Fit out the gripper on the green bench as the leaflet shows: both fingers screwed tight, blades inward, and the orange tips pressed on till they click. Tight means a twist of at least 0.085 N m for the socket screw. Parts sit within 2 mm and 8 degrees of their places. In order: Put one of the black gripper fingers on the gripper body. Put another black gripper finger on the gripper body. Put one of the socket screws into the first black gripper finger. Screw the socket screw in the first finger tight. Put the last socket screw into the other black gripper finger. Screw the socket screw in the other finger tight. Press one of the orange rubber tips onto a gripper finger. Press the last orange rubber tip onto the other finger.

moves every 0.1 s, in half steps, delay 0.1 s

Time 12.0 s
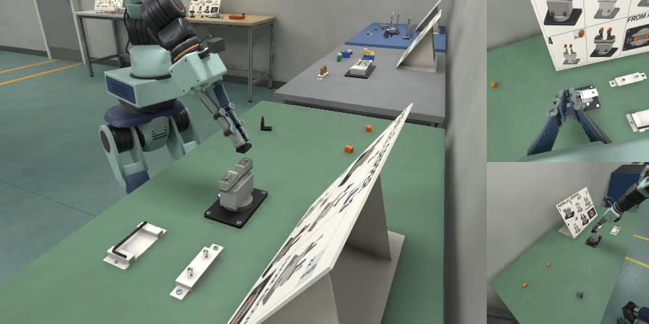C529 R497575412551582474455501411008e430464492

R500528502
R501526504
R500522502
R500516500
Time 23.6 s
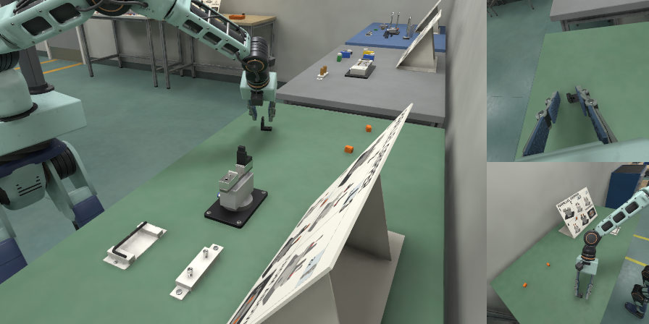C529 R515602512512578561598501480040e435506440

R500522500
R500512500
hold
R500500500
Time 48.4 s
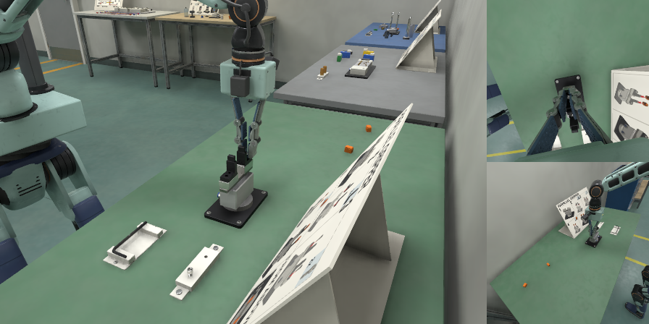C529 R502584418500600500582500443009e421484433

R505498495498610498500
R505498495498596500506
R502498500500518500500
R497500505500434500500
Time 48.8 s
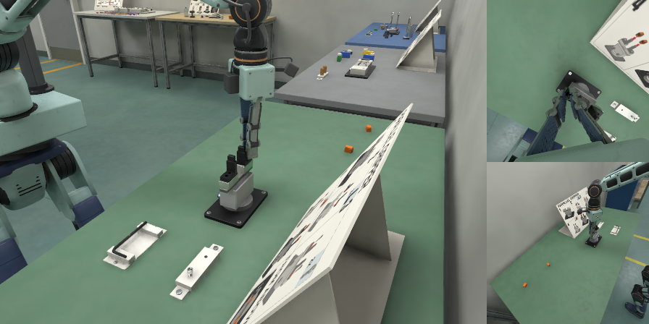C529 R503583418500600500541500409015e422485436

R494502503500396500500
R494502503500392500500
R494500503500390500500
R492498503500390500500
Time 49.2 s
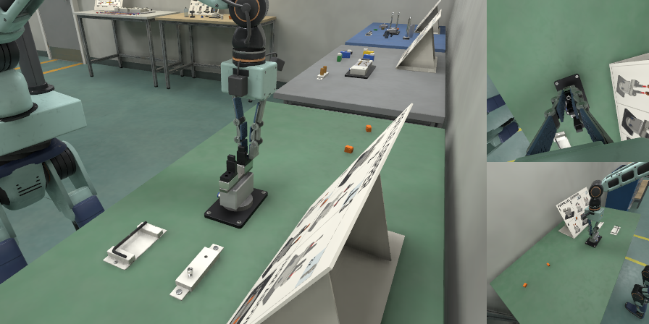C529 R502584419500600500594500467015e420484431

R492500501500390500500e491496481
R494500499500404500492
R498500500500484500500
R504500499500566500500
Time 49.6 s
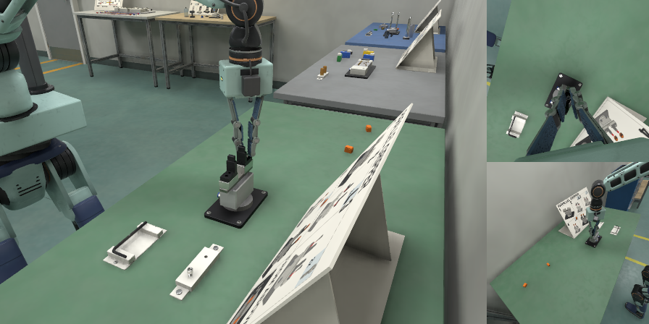C529 R501584419501600500598499520009e418483428

R508500501500604500500
R508500499500610500500
R508500497500612500497
R505500495500610500500
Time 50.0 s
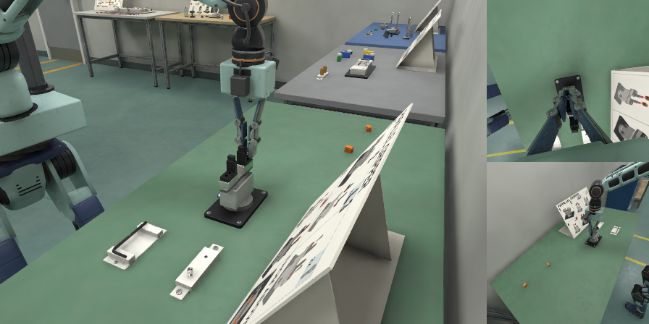C529 R502584419500600500582500443009e421484433

R505500495500610498500
R503500495498596498506
R502500500498518500500
R499500504500436500500
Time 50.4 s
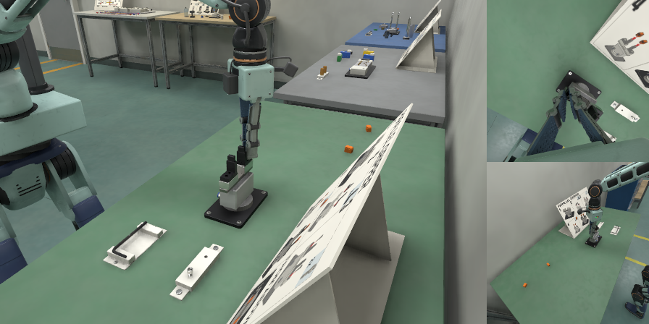C529 R503584418500600500541500409015e422485436

R494500503500396500500
R492498503500388500500
R495500505500388500500
R494500503500390500500
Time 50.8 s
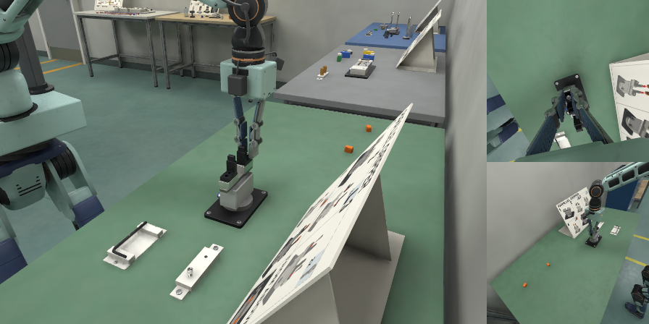C529 R502583419501600500594500467015e420484431

R492500499500390502500
R492500499500406500492e493498485
R498500500500482500500
R504500501500560500500
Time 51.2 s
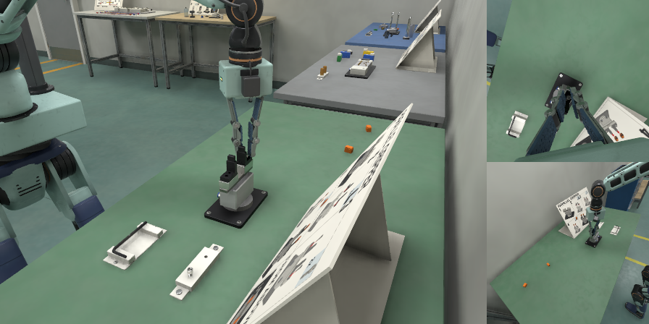C529 R501584419501600500598499521010e418484428

R506500501500596500500
R508500499500606500500
R508500497500604500500
R506498497500602498500
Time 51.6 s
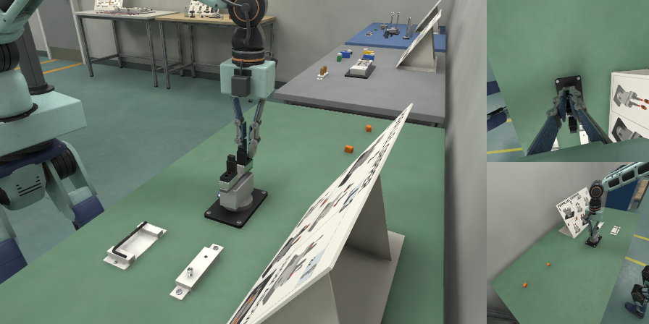C529 R502584419500600501585500448009e421485432

R505498495498602498500
R505498495498596500500
R503498495500560500500
hold
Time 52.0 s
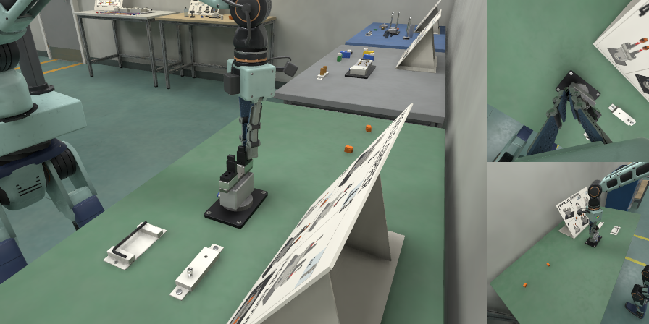C529 R503584418500600500537500407009e422485436

R500498500
hold
R500498500500492500506
R498498502500456500500
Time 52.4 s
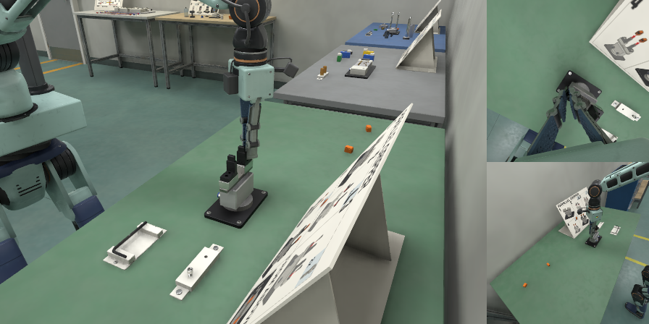C529 R503584418500600501538500407009e422485436

R497498505500418500500
R495500505500400500500
R494502503500398500500
R494502503500396500500
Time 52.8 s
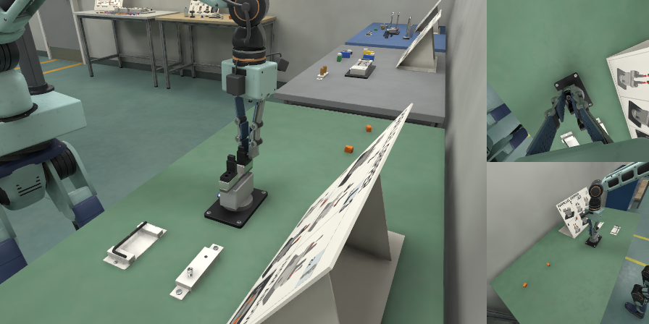C529 R502583419500600500588500452015e420484432

R492500503500394500500
R492500501500396500500
R494500499500412500492
R500500500500486500500
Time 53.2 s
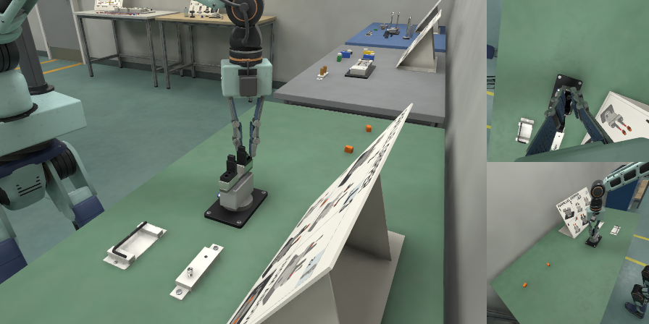C529 R501583419501600500597499525014e418484427

R504500501500568500500
R506500501500604500500
R508500499500612500500e514502532
R508500497500612500497
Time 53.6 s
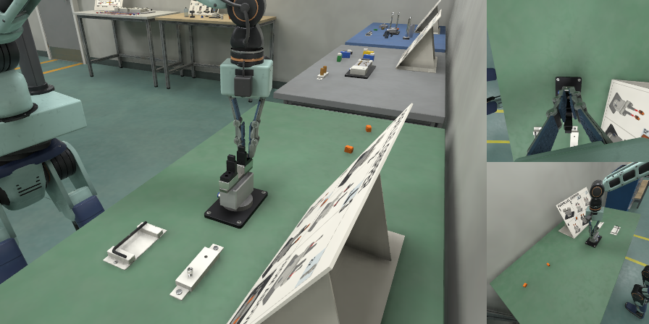C529 R502584419500600500592500462009e420484431

R508500497500612500500
R505500495498610498500
R505498495498594498506
R502498500500516500500
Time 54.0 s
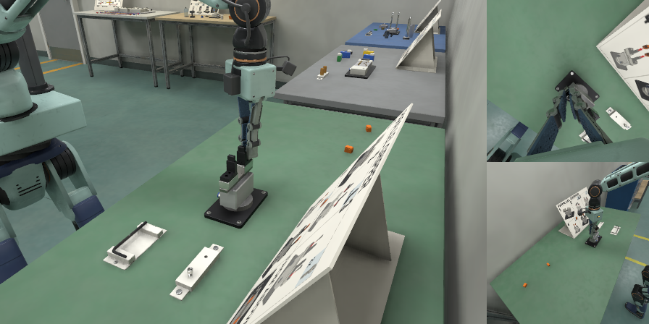C529 R503584418500600500537500407012e422485436

R496500503500434500500
R494502503500398500500
R495500505500388500500
R495500505500388500500
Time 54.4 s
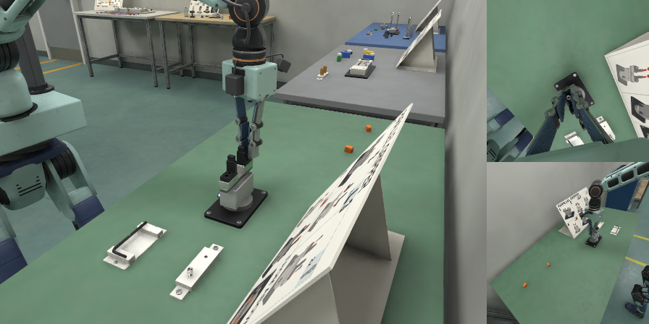C529 R502584419500600500586500448015e420484432

R492500501500390500500
R492500499500390500500
R494500499500406500492
R498500500500484500500
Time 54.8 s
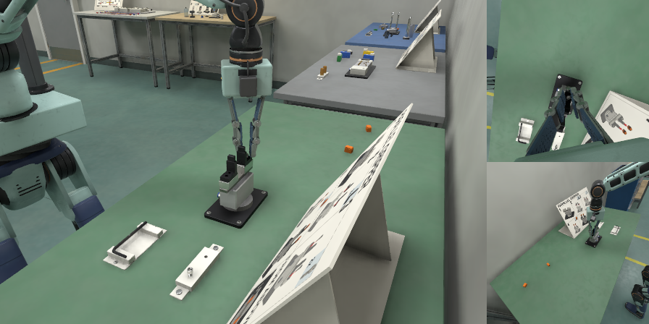C529 R501584419501600500597499525015e418484427

R504500501500566500500
R506498501500604500500
R508498501500612500500
R508498499500612500497
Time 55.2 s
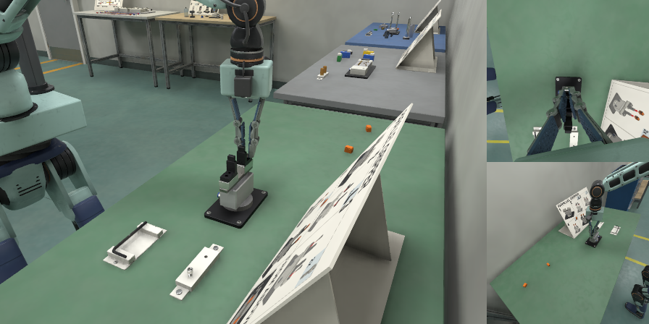C529 R502584419500600500592500462009e420484431

R508498497500612500500
R505498495500612498500e509502531
R505498495498596498506
R502498500498518500500
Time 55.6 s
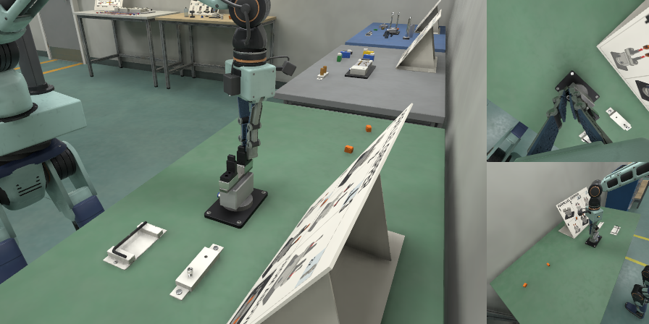C529 R503584418501600500537500407012e422485437

R496500503500434500500
R494502503500396500500
R495500505500390500500
R495500505500388500500
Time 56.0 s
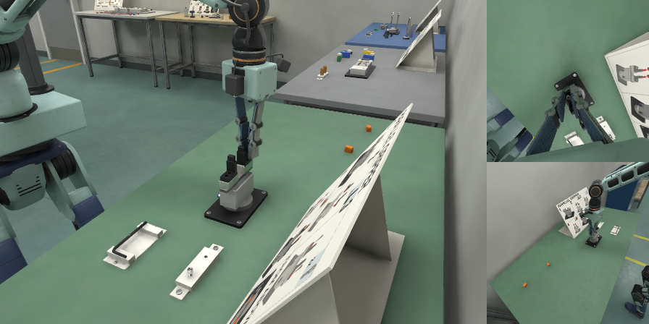C529 R502584419500600500586500448015e420484433

R492500501500390500500
R492500499500388500500
R494500499500406500492
R498500500500480500500
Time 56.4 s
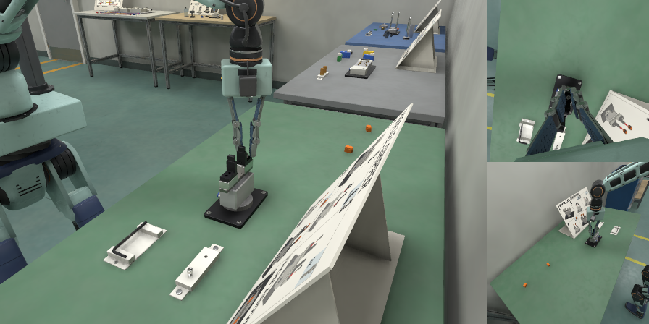C529 R501583419501600500597499524014e418484427

R502500502500560500500
R506500501500598500500
R508500501500604500500
R508500499500604500500
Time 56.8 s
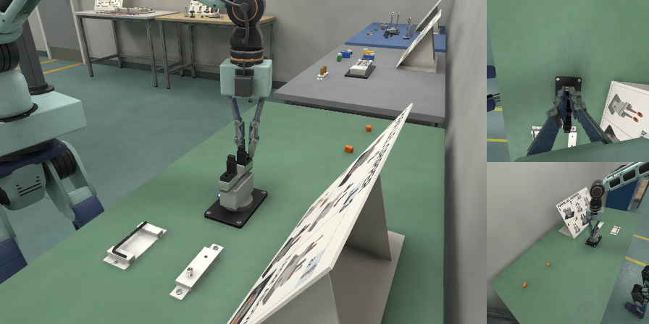C529 R502584419500600500594500466009e420484431

R508500497500604500500
R505500495500602500500
R505500495500596498500
R504500497498560498500
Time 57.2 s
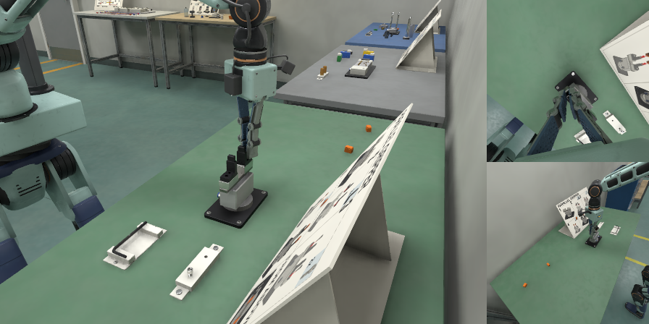C529 R503584418500600501544501410008e422485435

hold
R502500500500502500500
hold
R500500502500492500507
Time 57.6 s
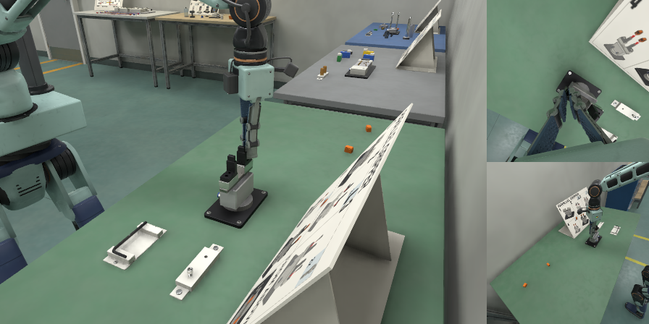C529 R503584418500600500535500406008e422485436

R501500504500456500500
R497500505500416500500
R494502503500398500500
R494500503500398500500e491494485
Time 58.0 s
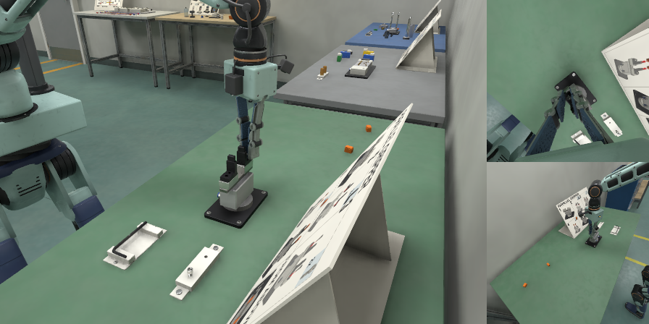C529 R502584419500600500578500437015e421484433

R494500503500398500500
R492500503500398500500
R492500499500398500500
R494498499500410502492
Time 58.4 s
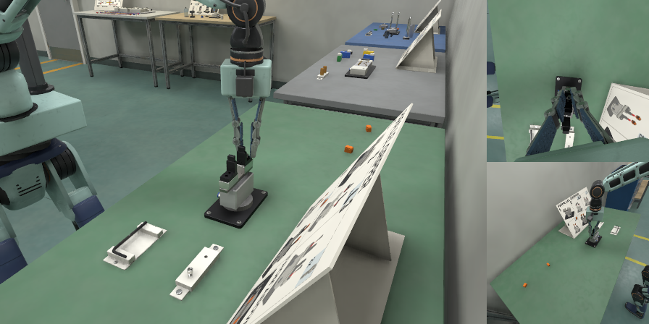C529 R501584419501600500600499510015e419483429

R500498500500486502500
R506500501500568500500
R506500501500604498500
R508500499500612498500
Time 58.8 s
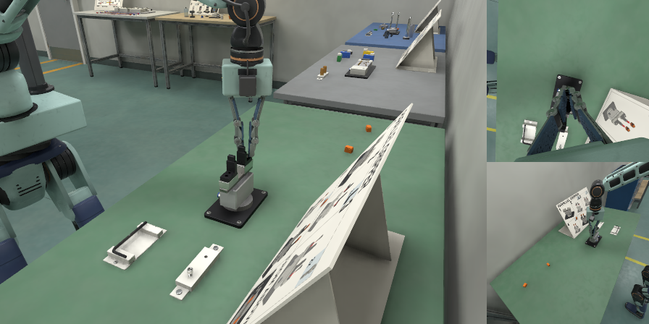C529 R502583419500600500598500482008e419484430

R508502497500612500497
R508502497500612500500
R505502495500610498500
R503502495500596498507
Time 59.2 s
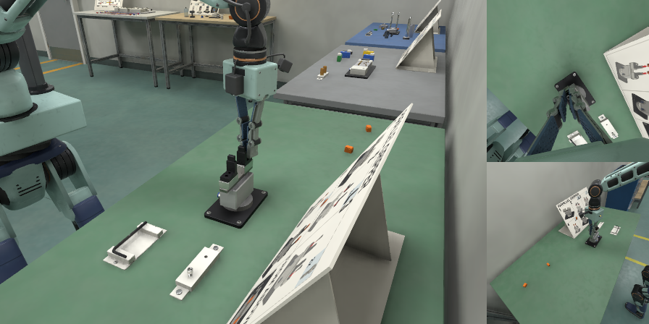C529 R503583418500600500552500414008e421485435

R502502500500516500500
R499502504498434500500
R494500503498396500500
R492498503500388500500
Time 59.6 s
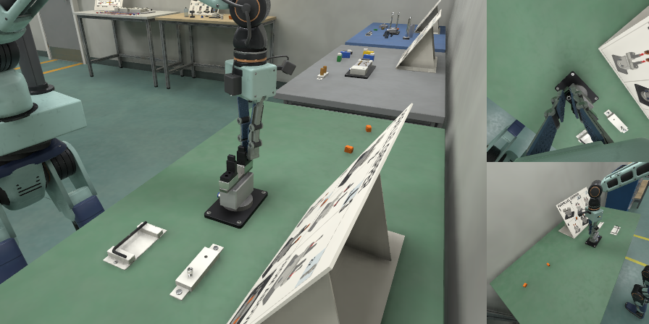C529 R503584418500600500573500431015e421484433

R494500503500390500500e493496483
R494500503500388502500
R492498501500390502500
R494500499500404500492
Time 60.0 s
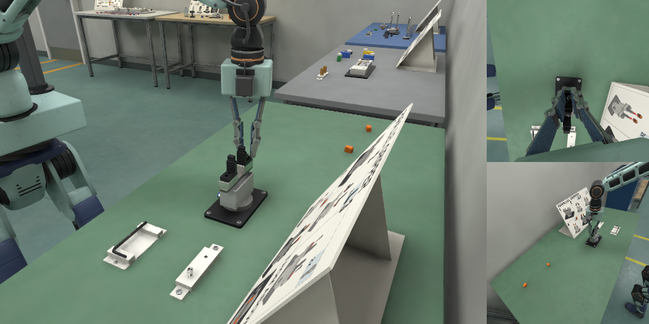C529 R501583419500600500600500508015e419484429

R500500498500482500500
R504500501500566500500
R506500501500604500500
R508500499500612498500
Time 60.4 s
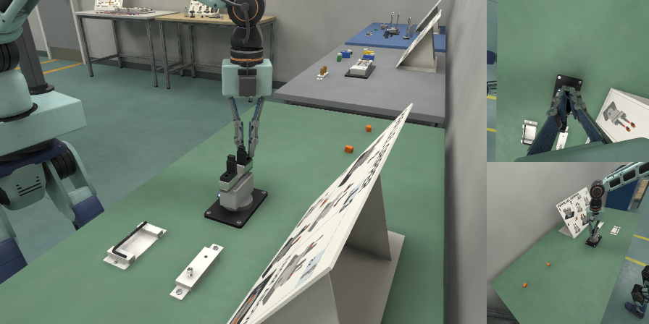C529 R502583419500600500598500482008e420484430

R508500497500610498497
R508500497500610500500
R505500495500612500500
R503500495498594500507
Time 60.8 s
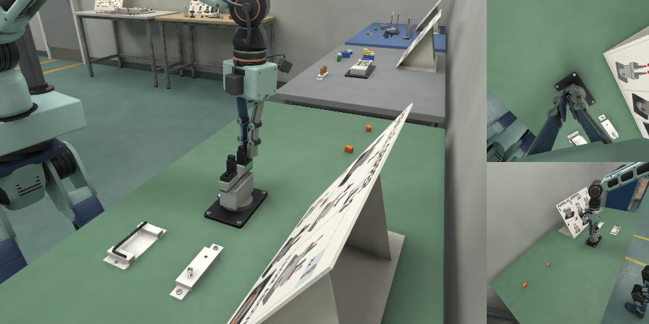C529 R503584418500600501551501414008e422485435

R502500500498516500500
R499500504500434500500
R494502503500398500500
R492500503500390500500
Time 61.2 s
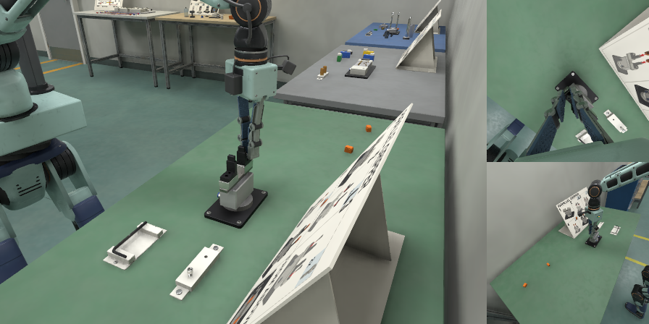C529 R503584418500600500573500431015e421485434

R493500505500390500500
R494500503502390500500
R494500499502392500500e490496479
R493500497500406500492
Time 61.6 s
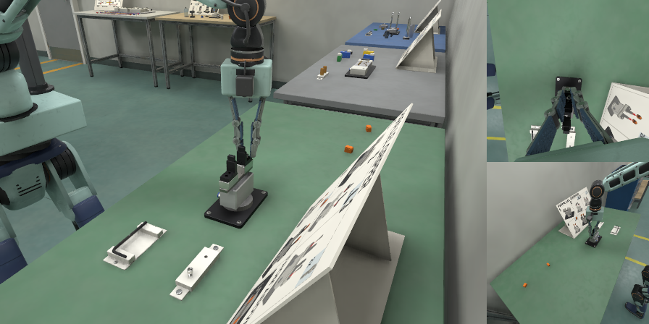C529 R501584419500600500600500508015e419484428

R498498502500480500500
R504500501500560500500
R506500501500598500500
R508500499500606500500
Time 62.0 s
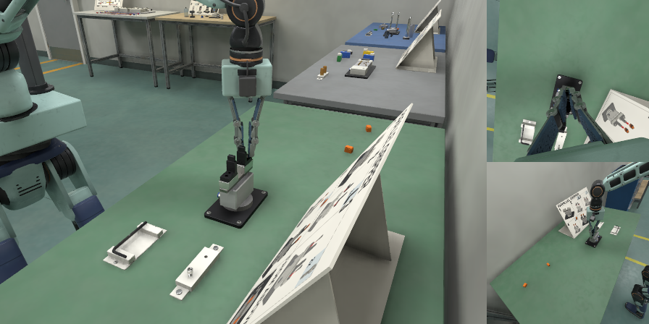C529 R501583419500600500599500486008e419484430

R508500497500606500497
R506500497500602500500
R505500495498604498500
R505500495498596498500
